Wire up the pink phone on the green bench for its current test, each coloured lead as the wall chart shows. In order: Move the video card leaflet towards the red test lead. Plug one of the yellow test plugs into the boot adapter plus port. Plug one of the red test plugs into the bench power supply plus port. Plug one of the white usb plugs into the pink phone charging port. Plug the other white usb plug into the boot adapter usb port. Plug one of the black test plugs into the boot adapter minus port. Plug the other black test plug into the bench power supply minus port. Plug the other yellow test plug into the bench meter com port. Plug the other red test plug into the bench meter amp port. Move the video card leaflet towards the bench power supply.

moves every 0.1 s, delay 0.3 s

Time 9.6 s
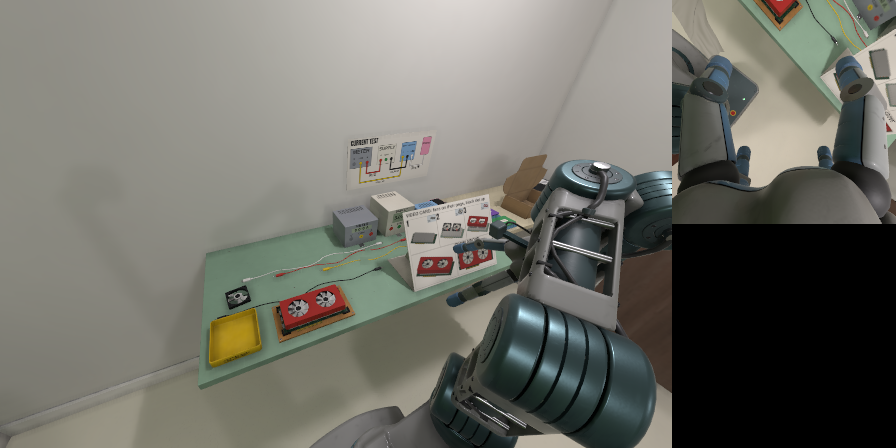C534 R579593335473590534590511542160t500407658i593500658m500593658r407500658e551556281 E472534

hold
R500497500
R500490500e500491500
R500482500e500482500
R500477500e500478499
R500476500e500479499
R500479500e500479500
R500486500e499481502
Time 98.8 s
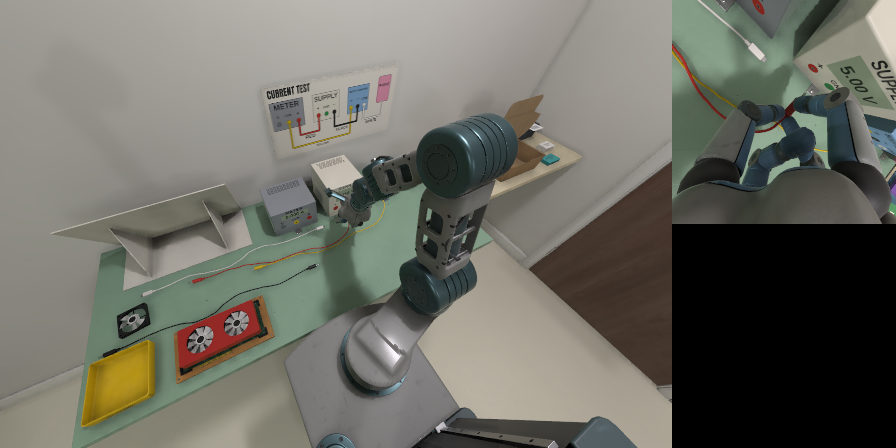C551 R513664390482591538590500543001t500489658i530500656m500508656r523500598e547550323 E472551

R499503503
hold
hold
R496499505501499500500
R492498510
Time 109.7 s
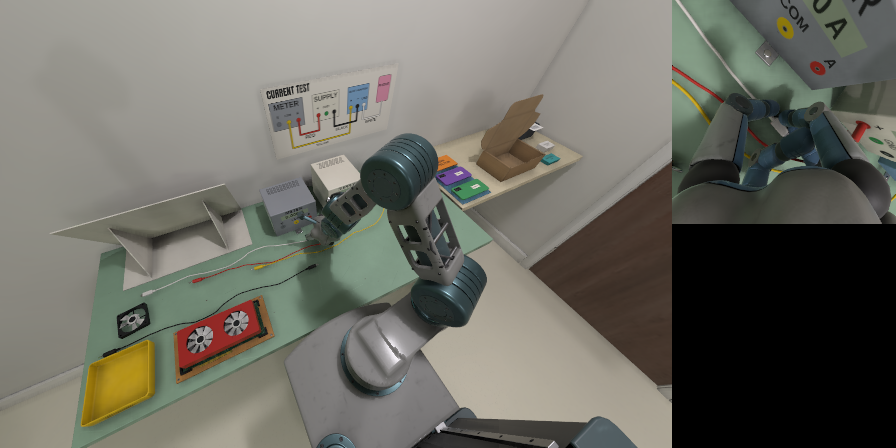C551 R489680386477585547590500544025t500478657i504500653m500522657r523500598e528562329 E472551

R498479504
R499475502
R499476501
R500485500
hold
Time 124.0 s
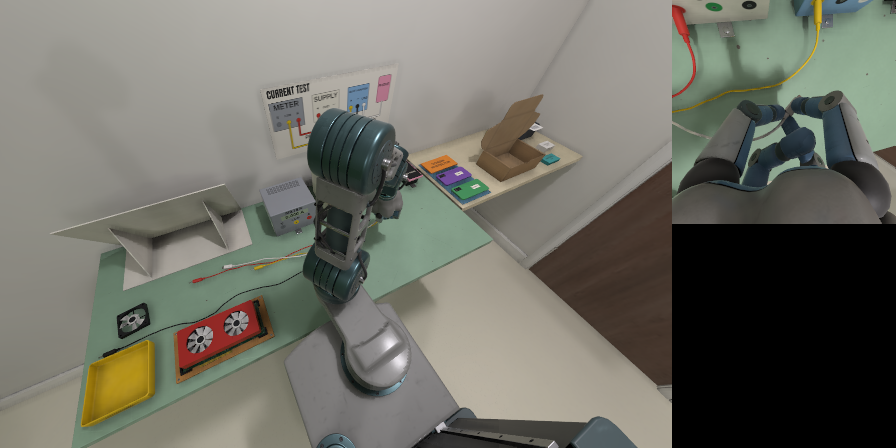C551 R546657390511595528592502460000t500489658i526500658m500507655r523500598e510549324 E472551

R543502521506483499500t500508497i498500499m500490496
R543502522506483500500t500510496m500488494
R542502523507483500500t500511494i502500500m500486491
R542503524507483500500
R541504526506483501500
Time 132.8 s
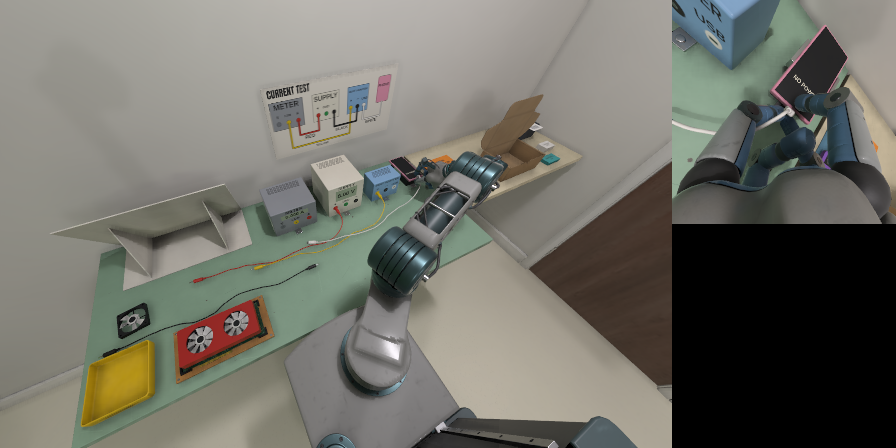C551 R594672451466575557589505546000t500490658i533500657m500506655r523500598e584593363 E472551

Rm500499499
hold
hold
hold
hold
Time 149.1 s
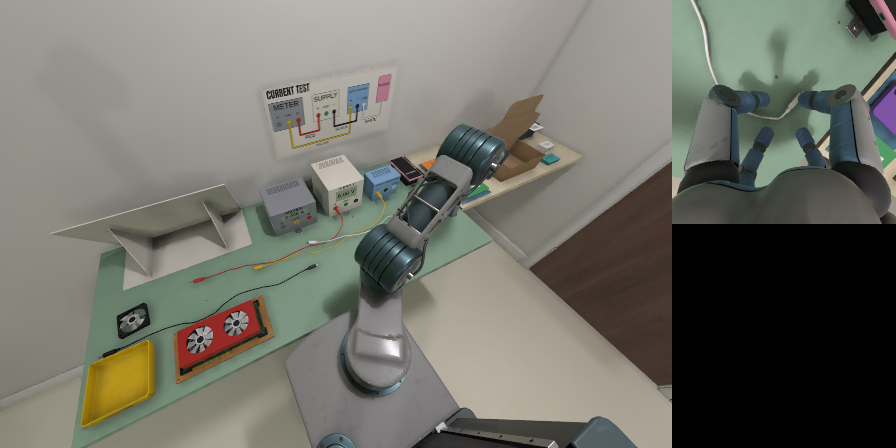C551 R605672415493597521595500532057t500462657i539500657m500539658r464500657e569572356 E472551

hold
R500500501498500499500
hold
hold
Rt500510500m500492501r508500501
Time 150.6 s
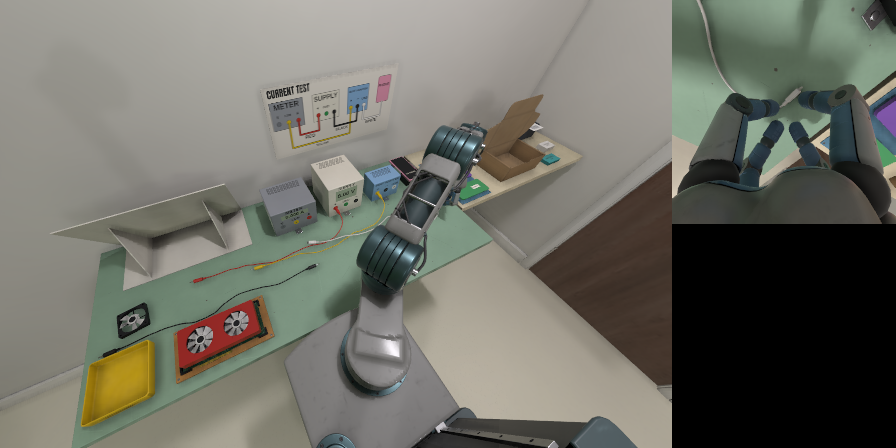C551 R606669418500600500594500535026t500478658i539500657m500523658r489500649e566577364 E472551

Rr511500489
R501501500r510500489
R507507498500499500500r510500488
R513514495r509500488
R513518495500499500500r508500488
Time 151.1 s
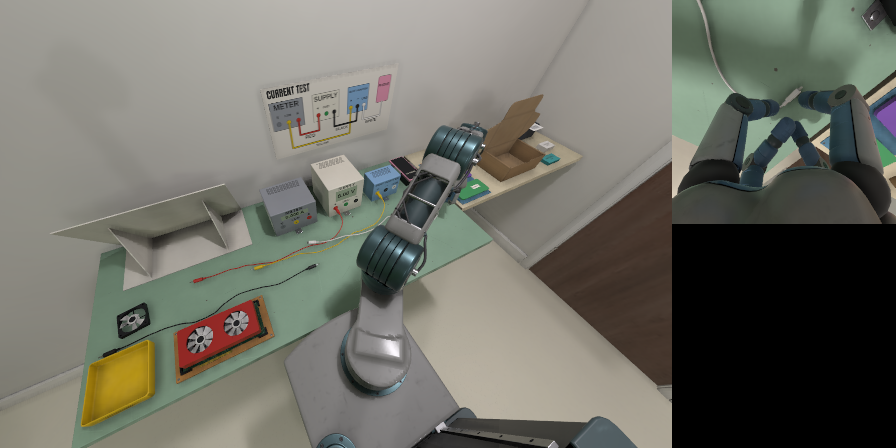C551 R606669418500600500594500535025t500478658i539500657m500522658r508500634e566577364 E472551

R509516496r507500487
R502512497r506500489
R498507498r503500491
R494504498r502500492
R492502497r500500494
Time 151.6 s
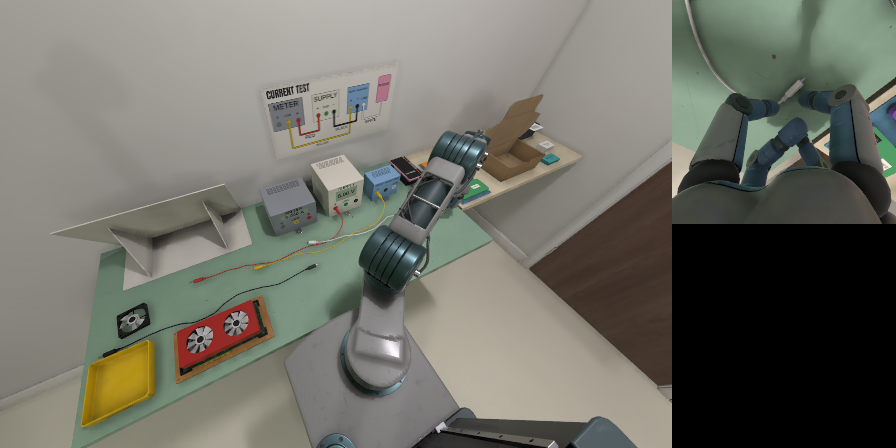C551 R611676416500600500593500537025t500478658i539500657m500522658r521500616e570581365 E472551

R491500496r500500494
R492500496r500500494
R492500497r499500494
R493499498
R496494500
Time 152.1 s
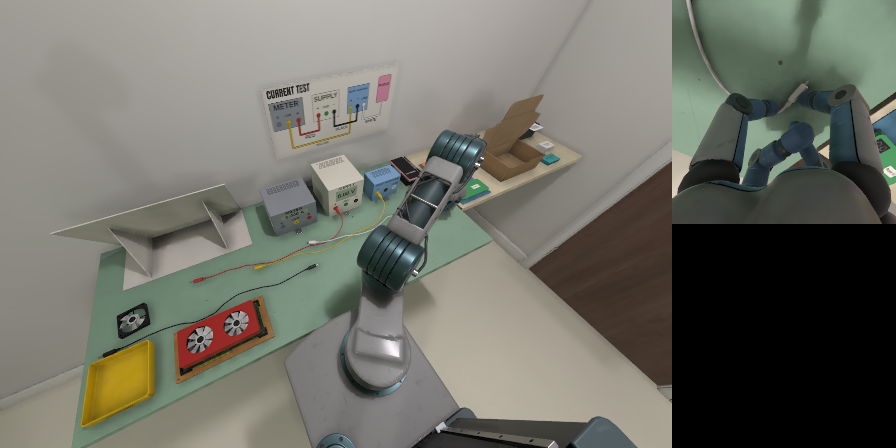C551 R608678415500600500593500537025t500478658i539500657m500522658r524500604e568580365 E472551

R498490502
R498489507
R497490510
R497494507
R499498503
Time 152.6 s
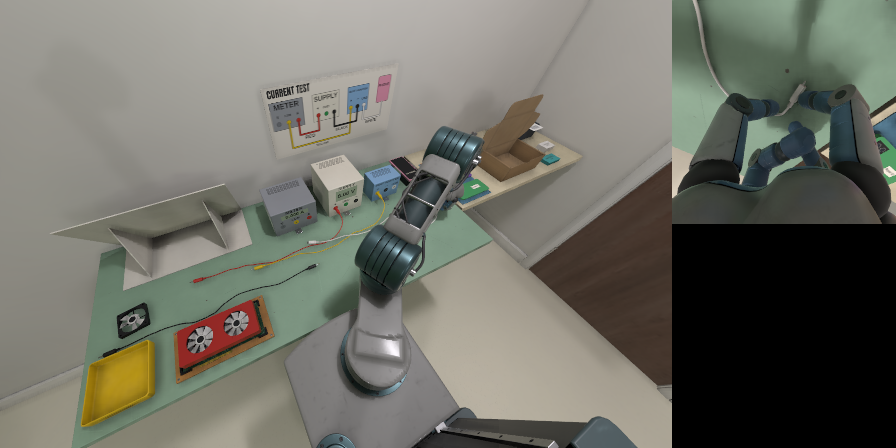C551 R605676414500600500593500537025t500478658i539500657m500522658r523500598e566577364 E472551

hold
hold
R501501498500495500500
R502502496500490500500
R503503495500487500500
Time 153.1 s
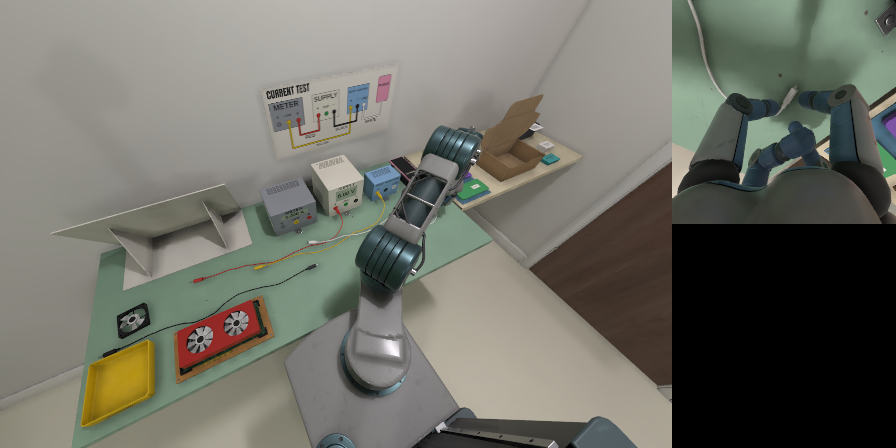C551 R604674417500600500593500537025t500478658i539500657m500522658r523500598e565578365 E472551

R503503495500486500500
R503503495500488500500
R502503496500491500500
R500504498499494500500
R500505499
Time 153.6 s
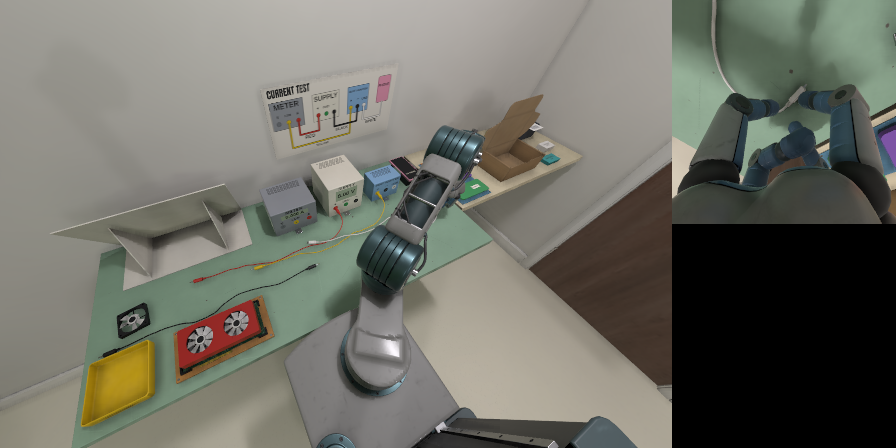C551 R606675415500600500584500554025t500478658i539500657m500522658r523500598e566577364 E472551

R499504499
R498503498
R497504498
R497504498
R497504497
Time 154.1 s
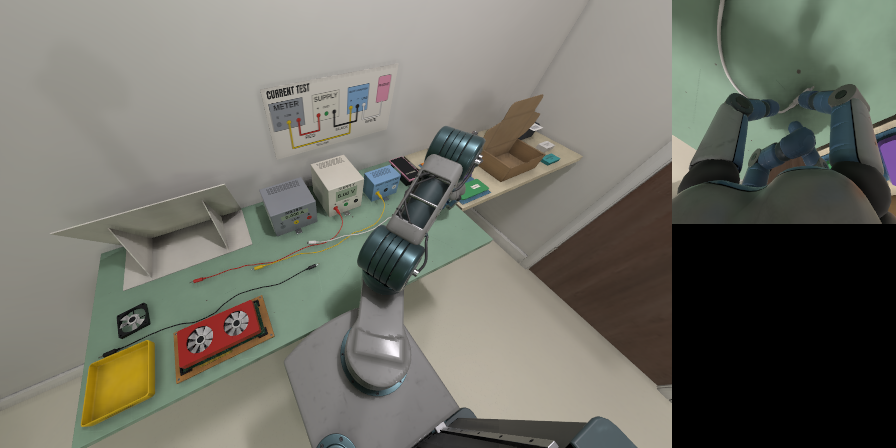C551 R606676414500600500580500560025t500478658i539500657m500522658r523500598e567577364 E472551

R497504497
R498504497
R498502498
R498502497
R497503498
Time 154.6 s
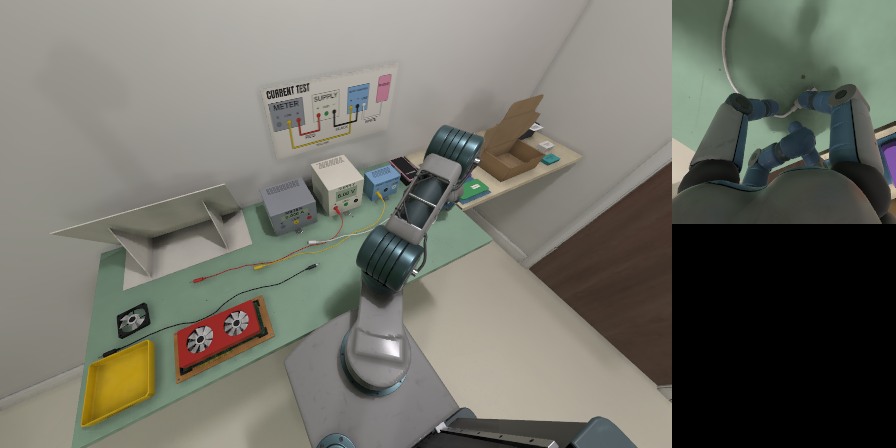C551 R604678413500600500580500560025t500478658i539500657m500522658r523500598e566577364 E472551

hold
hold
hold
hold
hold
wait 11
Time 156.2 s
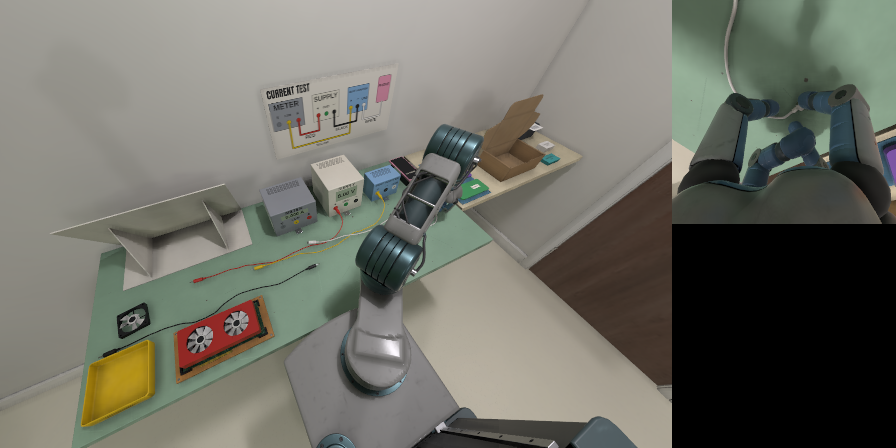C551 R603678412500600500580500560025t500478658i538500657m500522658r523500598e565576363 E472551

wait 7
R499498499
R499494500
R499492503
R499491507
R499492509
R498493509
R499496506
R499499502
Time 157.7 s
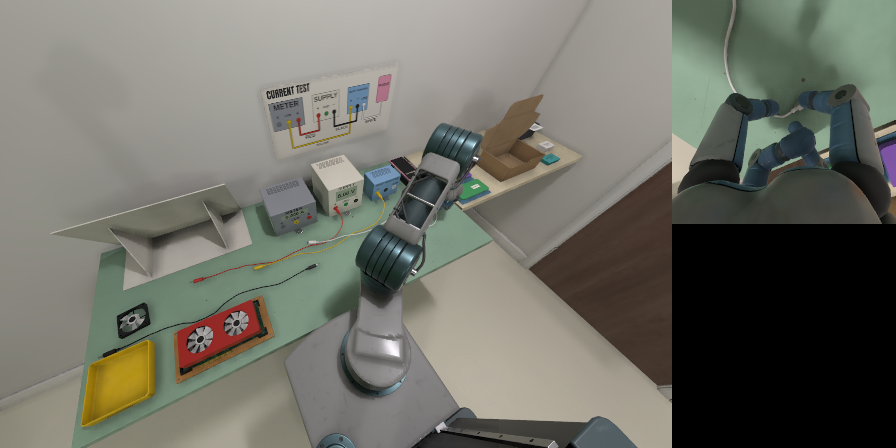C551 R603675413500600500580500560025t500478658i539500657m500522658r523500598e564575363 E472551

hold
hold
R501503500500503499500
R501506499499505499500
R501508499499504499500
R500509500500503499500
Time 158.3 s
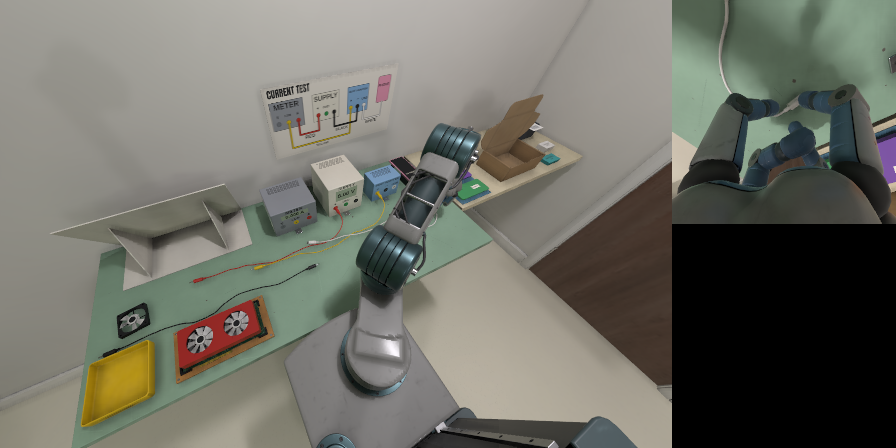C551 R602674416500600499580500560025t500478658i539500657m500522658r523500598e564576364 E472551

R500509500
R500507500
R500505500
R499502501
R498501502
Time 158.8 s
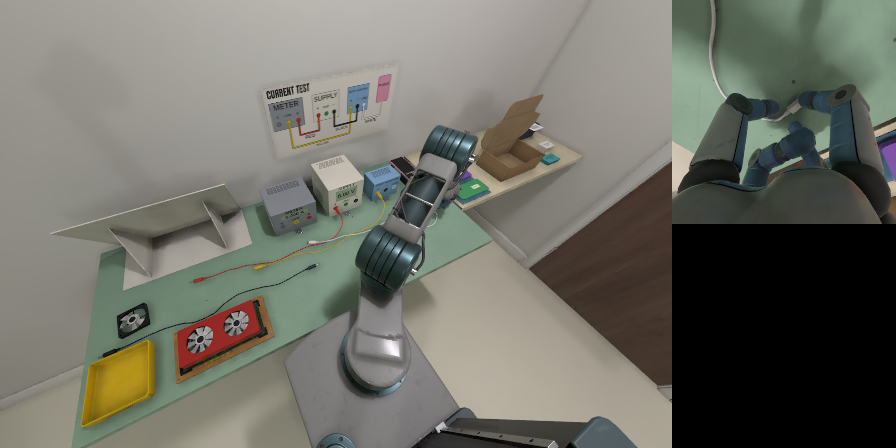C551 R603678416501600499584499555025t500478658i539500657m500522658r523500598e564578366 E472551

hold
R499501501
hold
hold
hold
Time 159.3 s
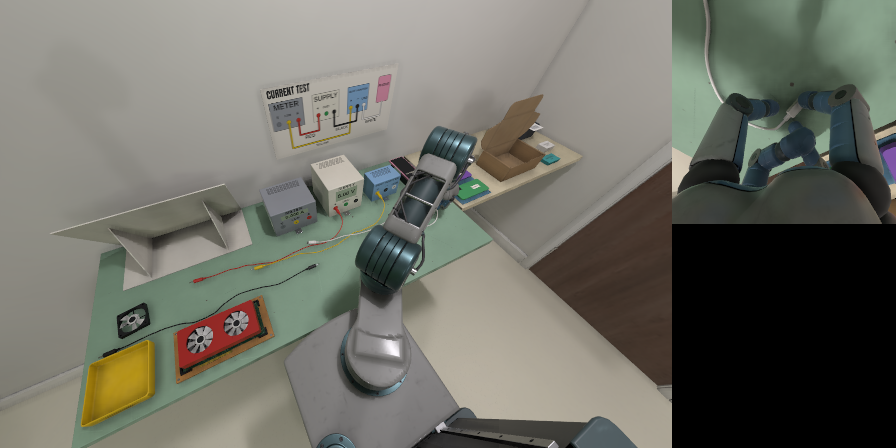C551 R602679416501600499584499555025t500478658i538500657m500522658r523500598e564578366 E472551

R500500500497500498500
R500499501494500497500
R499499501
hold
hold
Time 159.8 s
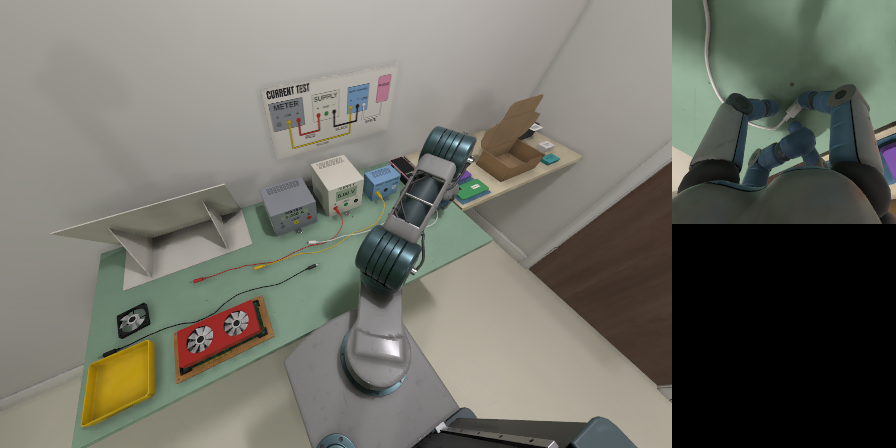C551 R603679416502600497584499555025t500478658i538500657m500522658r523500598e564579367 E472551

hold
hold
hold
hold
hold
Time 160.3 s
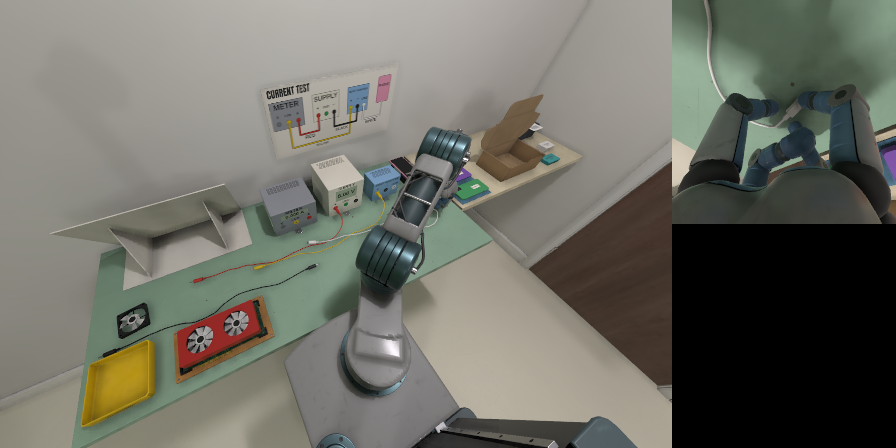C551 R602679416504600494584500555025t500478658i538500657m500522658r523500598e563580368 E472551

hold
R500501500501500500500
hold
R500501500501500501500
hold
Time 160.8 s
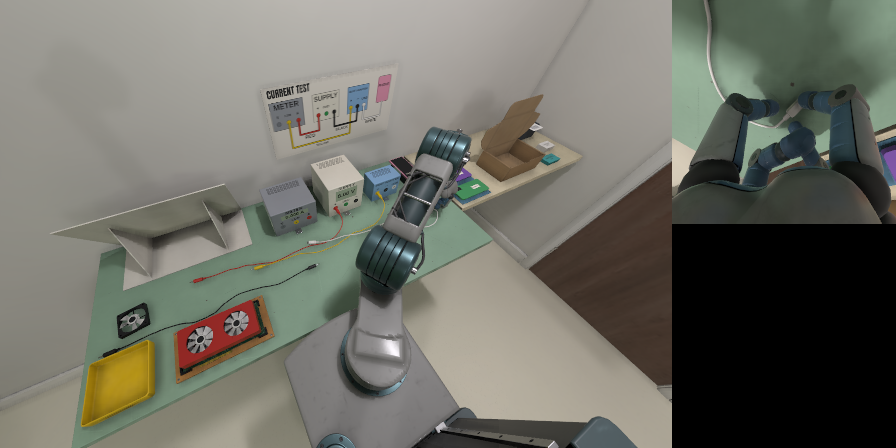C551 R602678416504600494584500555025t500478658i538500657m500522658r523500598e563580368 E472551

R500501500
hold
Rt500510500m500493500
Rt500511500
Rt500510500m500493500
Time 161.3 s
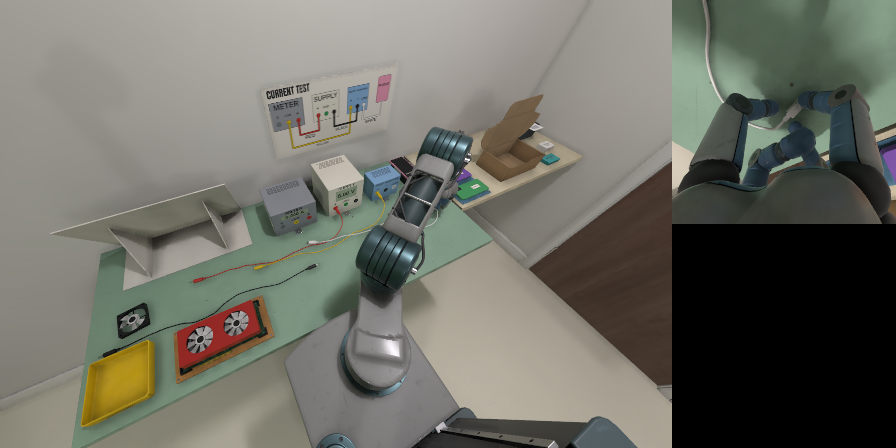C551 R602679416503600495584500555025t500478658i538500657m500522658r523500598e563580368 E472551

Rm500491498
Rm500490497
Rt500501499m500492497
Rt500502499m500489496
Rt500503498m500489495
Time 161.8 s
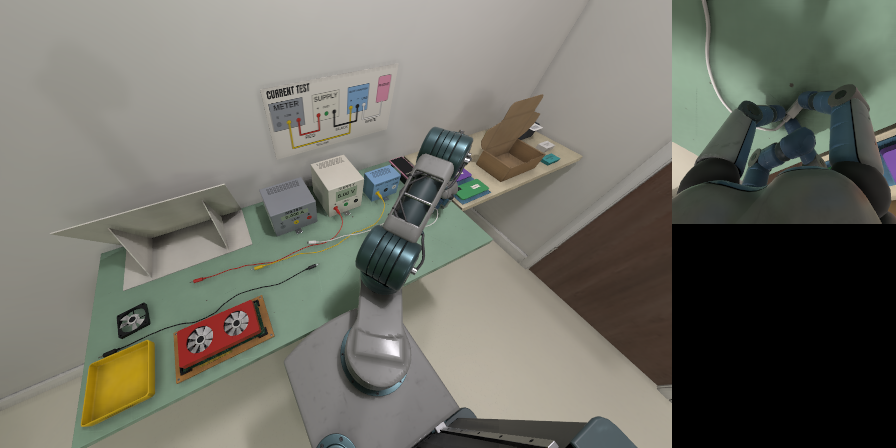C551 R602679417503600495584500555005t500490658i538500657m500514657r523500598e563580368 E472551

Rt500504497m500488494
Rt500506496m500487492
Rt500507496m500487491
Rt500509497
hold
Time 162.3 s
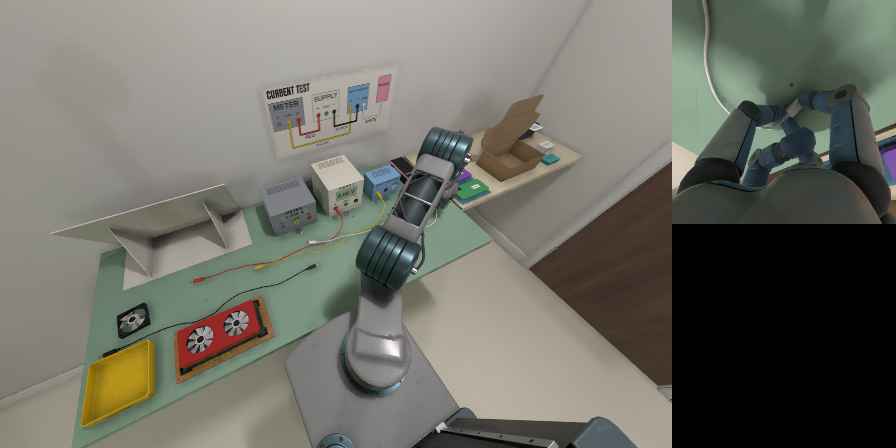C551 R602679417503600496584500555000t500489658i538500657m500507656r523500598e563580368 E472551

Rt500499501m500503502
hold
hold
hold
hold
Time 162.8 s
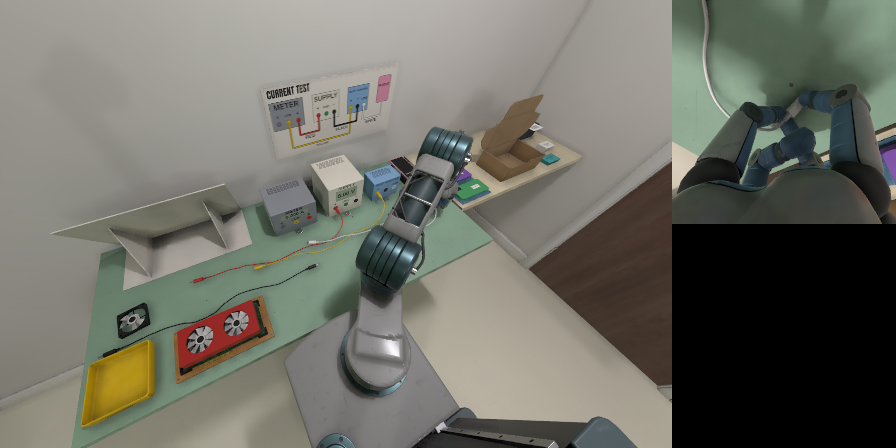C551 R602679417503600496584500555000t500491658i539500657m500504654r523500598e563580368 E472551

R500496500
R500491500
R500488500
R500487500
R500487500
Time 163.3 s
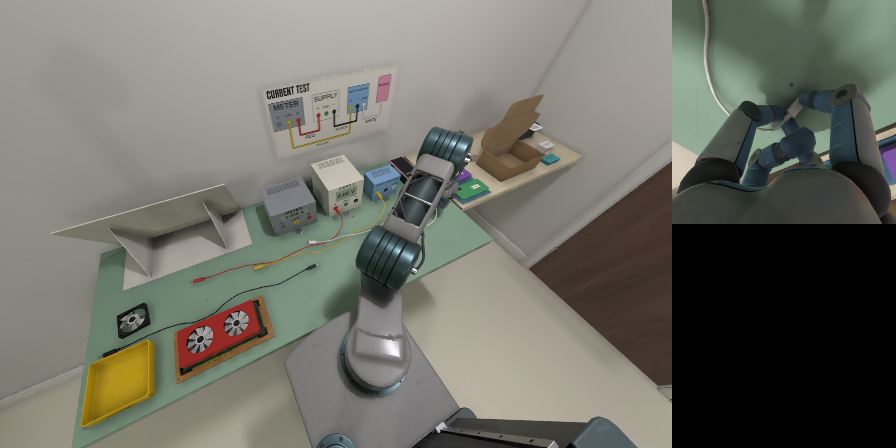C551 R602678416503600495584500555000t500489658i539500657m500505655r523500598e563579367 E472551

R500488500
R500492500
hold
hold
hold
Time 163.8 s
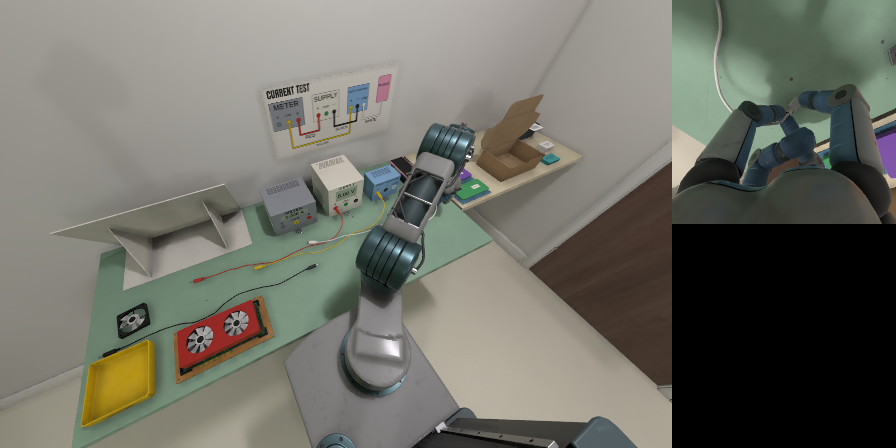C551 R602672416503600495584500555000t500489658i539500657m500506655r523500598e562576366 E472551

hold
R501504500503500502500
R501507499506500504500
R501509498508500505500
R500510499510500506500
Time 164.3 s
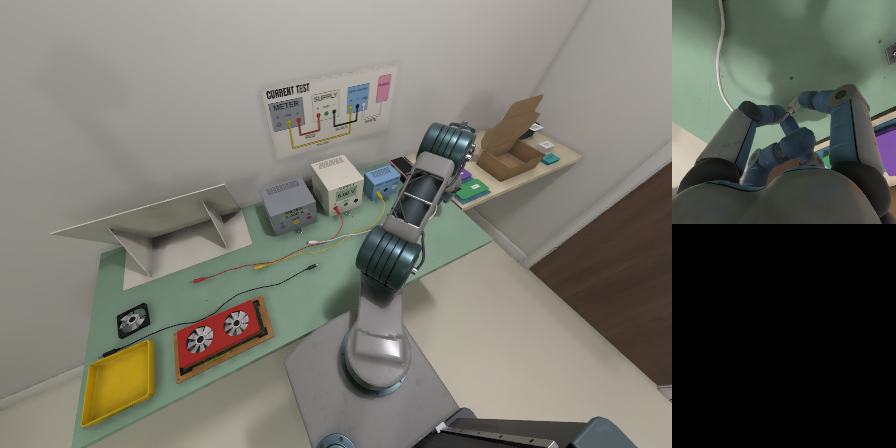C551 R602671417503600496584500555000t500489658i539500657m500506655r523500598e562576366 E472551

R500512499511500507500
R501511499510500507500
R501510499509500506500
R500508499507500505500
R500504499505500503500
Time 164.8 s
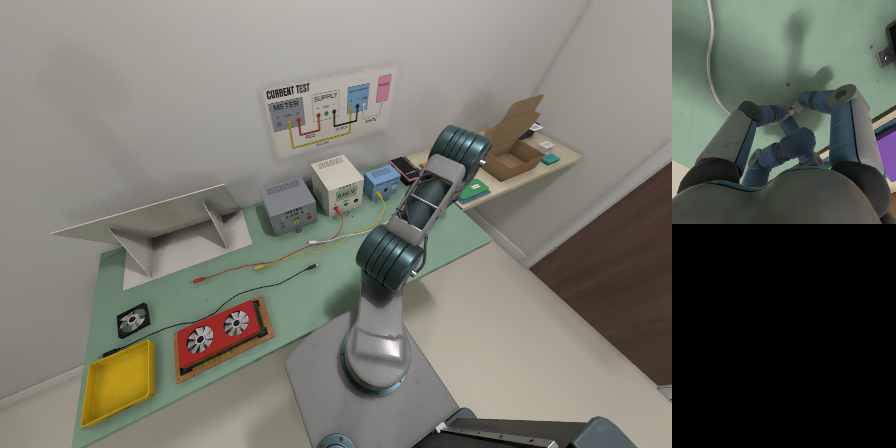C551 R602677416493599512584500555000t500489658i539500657m500506655r523500598e567575361 E472551

hold
R500500500
hold
hold
hold
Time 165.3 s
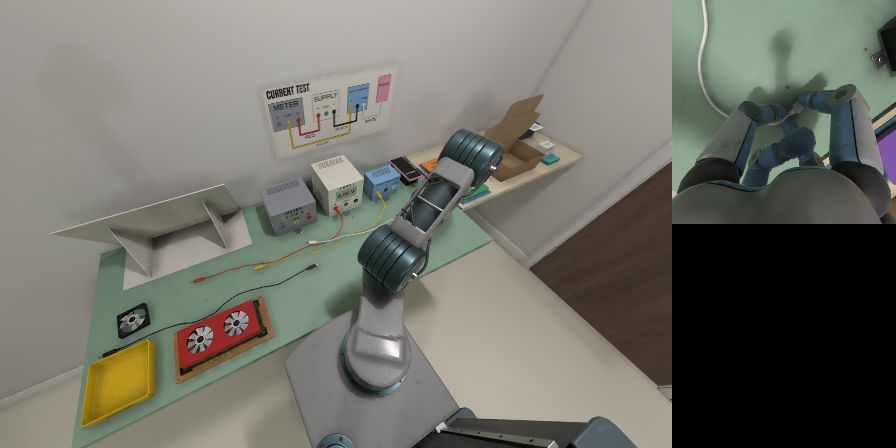C551 R602679416487597520584499555000t500489658i539500657m500506655r523500598e572576358 E472551

hold
Rt500491499m500507500
hold
Rt500489500m500507500
Rt500493500m500508501
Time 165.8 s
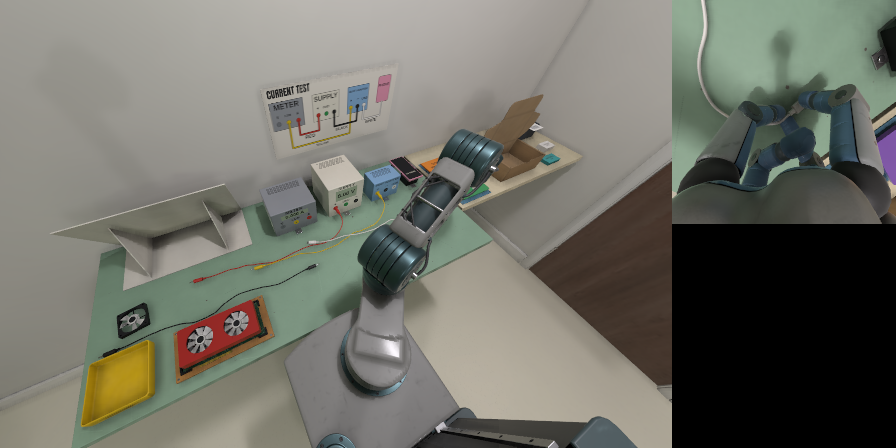C551 R602679416487597521584500555000t500489658i539500657m500506655r523500598e572576358 E472551

Rm500510502
Rm500510502
hold
hold
hold
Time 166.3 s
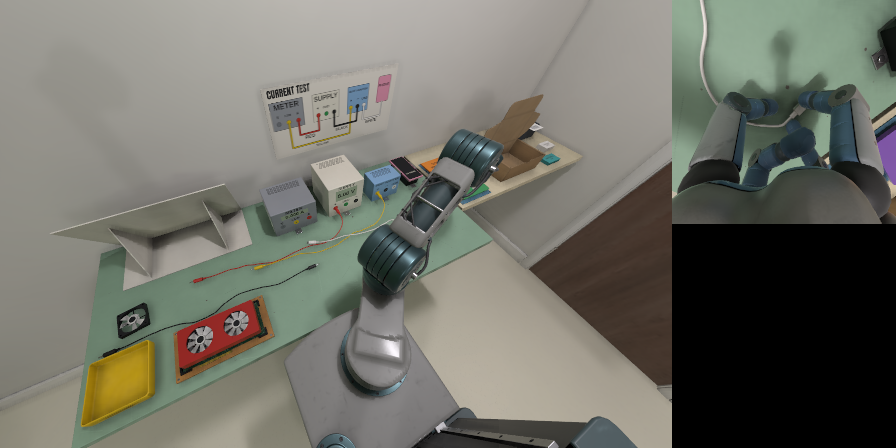C551 R602679416487597521584500555024t500476657i539500657m500519656r523500598e572576358 E472551

hold
hold
hold
hold
hold
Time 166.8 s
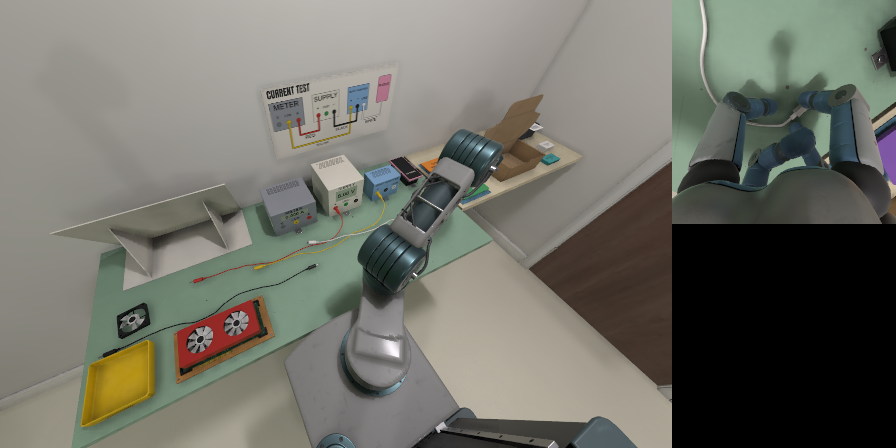C551 R602679416487597521584499555029t500476657i539500657m500524657r523500598e572576358 E472551

R500492500499500500500t500489500i497500500m500512500r470500546
R500486501497500499500r448500556
R499487502494500496500m500509500r451500545
R497491504492500494500t500497500r462500521
R496494505491500494500r480500508
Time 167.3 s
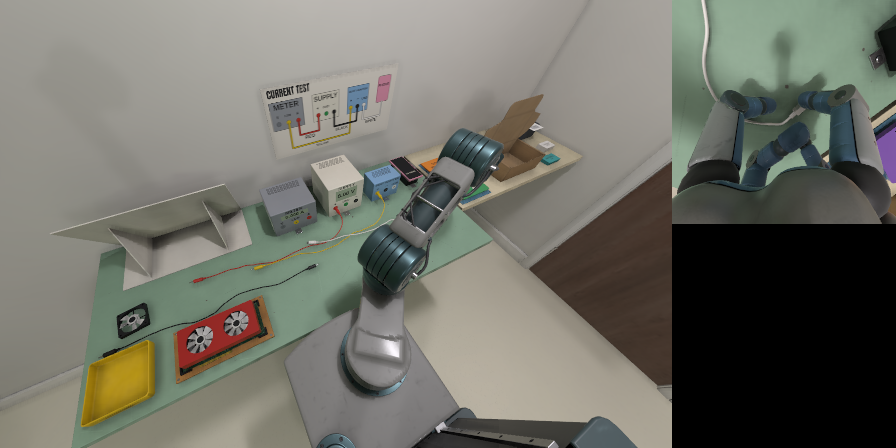C551 R602677416487597519584500555041t500470657i537500657m500530657r513500623e572576358 E472551

R496495505490500494500r490500504
R498496504491500494500
R498496503493500495500
hold
R499499500
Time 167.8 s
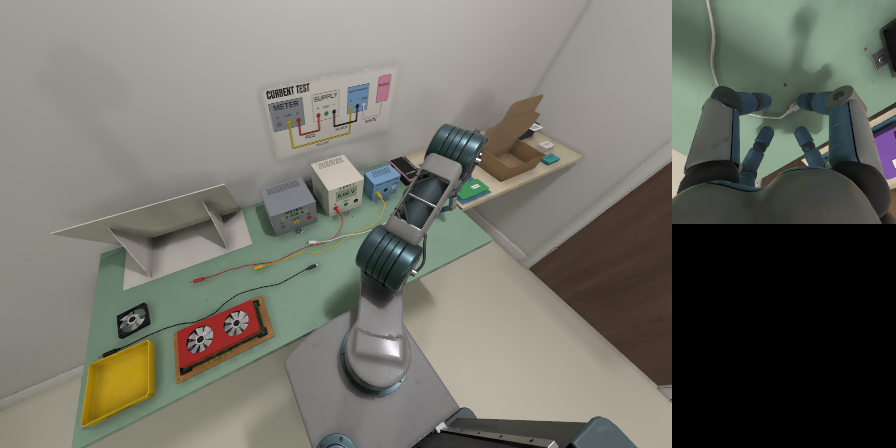C551 R601673418497600505584500555052t500465657i536500657m500535657r465500657e566575363 E472551

hold
hold
Rt500510500m500493501r508500501
Rt500513500r506500501
Rm500493501r515500495
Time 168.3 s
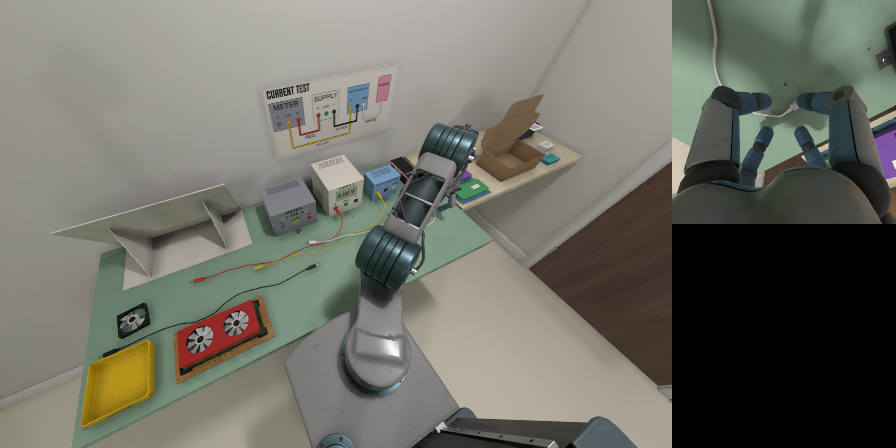C551 R601672418500600500584500555052t500465657i536500657m500535657r465500657e563576365 E472551

Rm500491499r515500494
Rm500493499r515500493
Rr514500492
Rr514500492
Rr513500491
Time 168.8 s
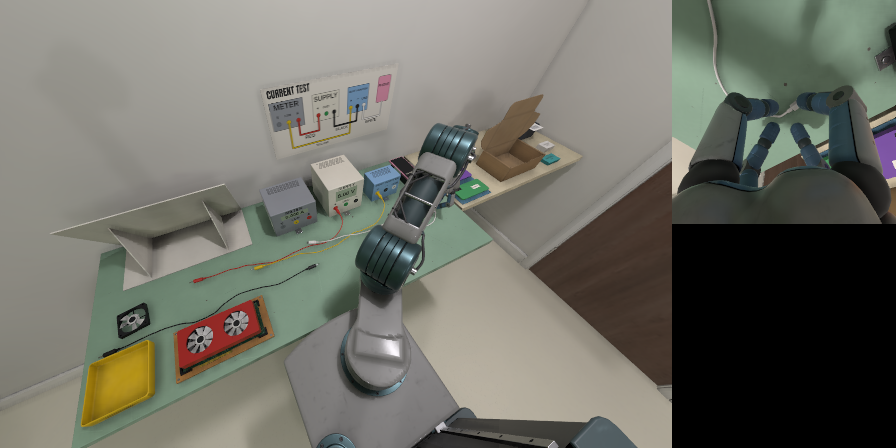C551 R601672418500600500584500555029t500477657i536500657m500525658r481500654e563576365 E472551

Rr513500490
Rr512500490
Rr511500489
Rr511500489
Rr507500497
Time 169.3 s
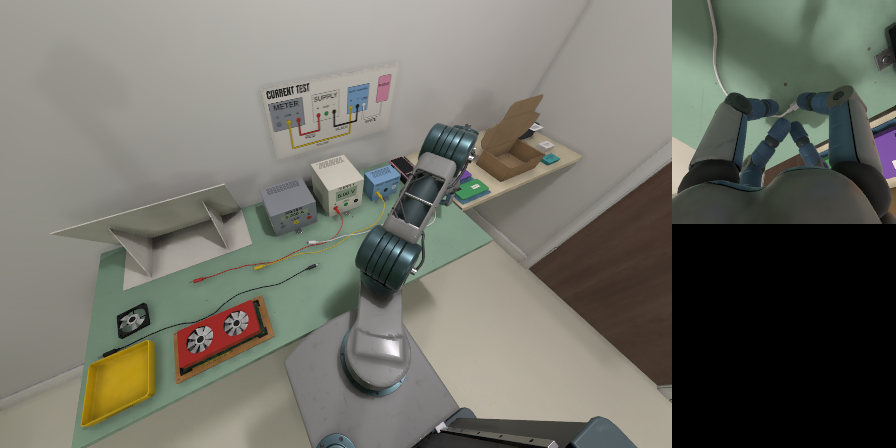C551 R601672418500600500584500555026t500478657i536500657m500522657r501500641e563576365 E472551

Rr509500488
Rr509500488
Rr509500487
Rr507500487
Rr505500489
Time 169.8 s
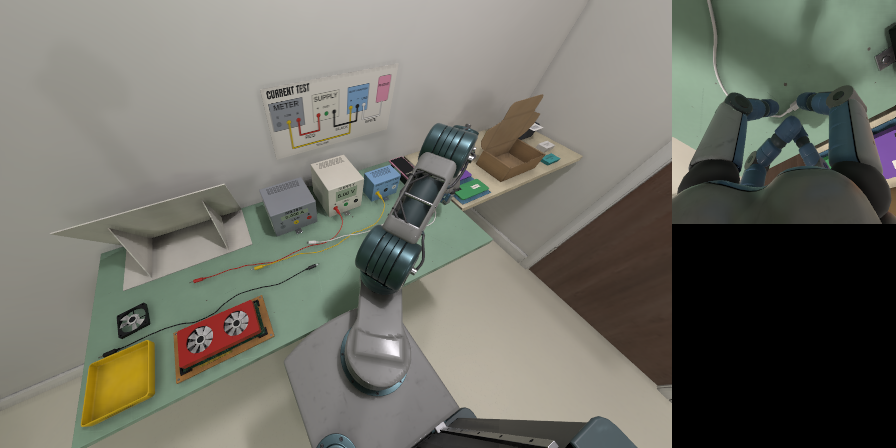C551 R601672418500600500584500555026t500478657i536500657m500522657r516500627e563576365 E472551

Rr503500491
Rr501500493
Rr500500494
Rr500500494
Rr500500494
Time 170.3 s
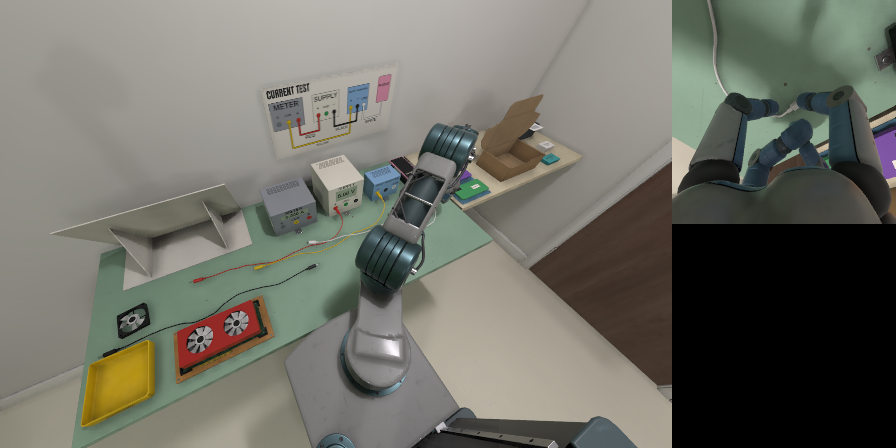C551 R601672418500600500584500555026t500478657i536500657m500522657r524500609e563576365 E472551

Rr499500494
Rr499500495
R500501501
R503506503499502499500
R505511504498504499500
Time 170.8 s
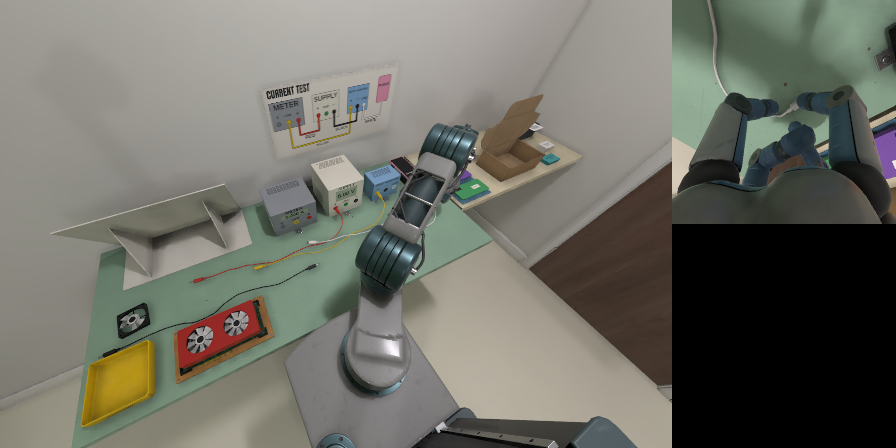C551 R601672418500600500584500555026t500478657i536500657m500522657r524500600e563576365 E472551

R504512504498503499500
R502510502499502499500
R501508501
R500507501
hold
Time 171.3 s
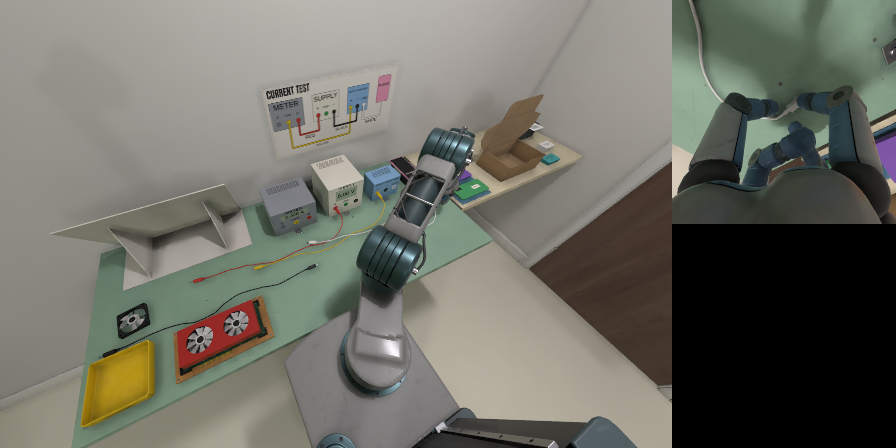C551 R603677420501600497586500551026t500478657i536500657m500522657r524500598e564580368 E472551

R499502501
R499502501
R498502502i501500501
hold
hold
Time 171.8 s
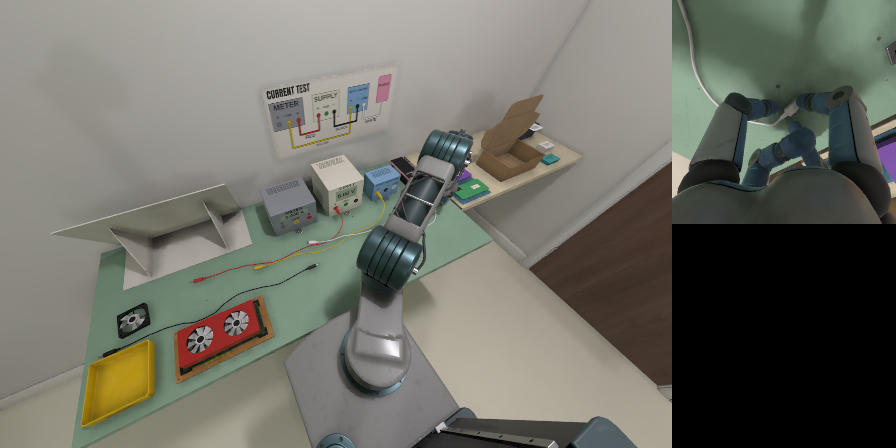C551 R603679421502600498586500551026t500478657i535500656m500522657r524500598e565582369 E472551

hold
hold
R500500500498500499500
R500500500496500498500
R499500501495500498500
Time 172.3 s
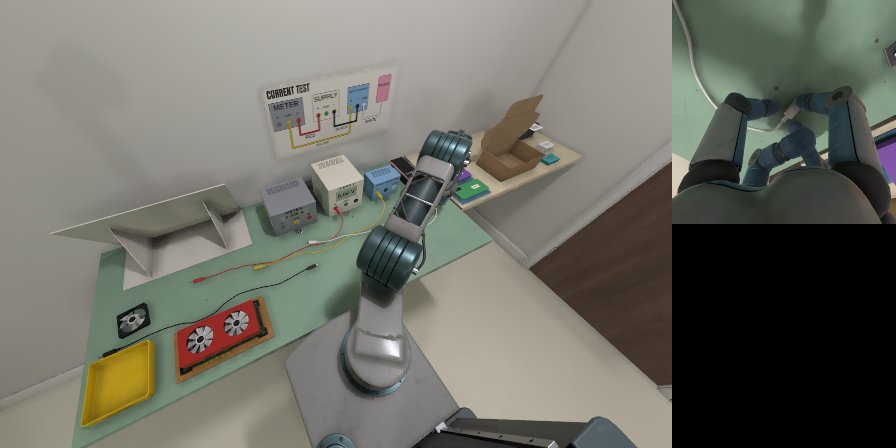C551 R602679421502600498586500551026t500478657i534500657m500522657r524500598e564582369 E472551

R499500501496500498500
R499501500497500498500
hold
hold
Rt500509500m500493500
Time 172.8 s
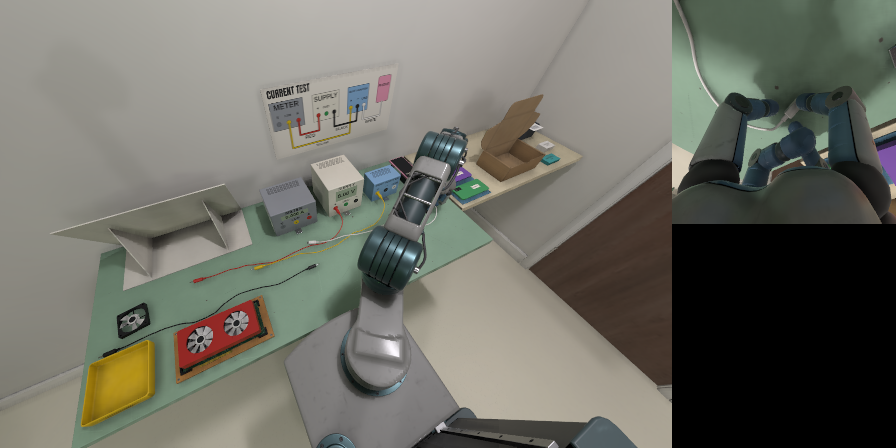C551 R602679421504600492586500551026t500478657i535500657m500522657r524500598e563584371 E472551

Rt500510501
Rt500511500m500493500
Rm500492498
Rt500505499m500491498
Rt500505498m500491497
